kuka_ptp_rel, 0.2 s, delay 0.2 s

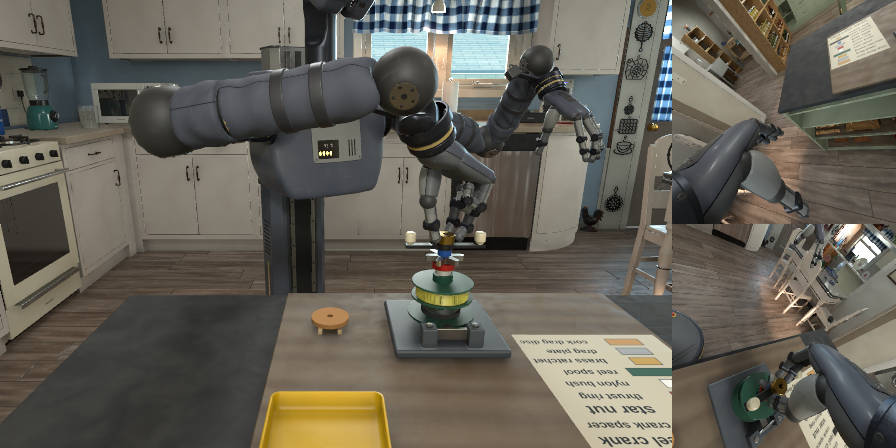R joints 91 34 -82 82 117 -74 -49, 552 -82 158, 0 -1 -100, -9 100 -1, 23, tips 15 27 124, 24 65 126, 6 65 126, -10 43 55, -22 42 50. L joints -13 71 51 128 80 -97 23, 378 426 211, 0 0 -100, -100 0 0, 96, tips 15 12 123, 21 -106 124, 4 -106 125, -13 -107 122, -28 -104 102. Torso joints 596. Base. Camera 989 -514 344, -83 49 -28, 51 86 0

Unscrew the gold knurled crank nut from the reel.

R: PTP_REL {A1 4.51, A2 1.56, A3 -5.29, A4 7.78, A5 -13.76, A6 4.92, A7 28.63}
R: GRIP(31.8)
R: SET_thumb({thumb_x 0.1, thumb_y 1.2, thumb_z 0.0})
R: SET_index({index_x -1.0, index_y -1.0, index_z 0.9})
R: SET_middle({middle_x 0.1, middle_y -2.0, middle_z 0.7})
R: SET_ring({ring_x 0.0, ring_y -1.3, ring_z 2.4})
R: SET_little({little_x 0.9, little_y -2.0, little_z 3.6})
L: PTP_REL {A1 -0.04, A2 -0.05, A3 -0.05, A4 0.26, A5 -0.09, A6 0.02, A7 0.18}
SET_torso({t1 1.2})
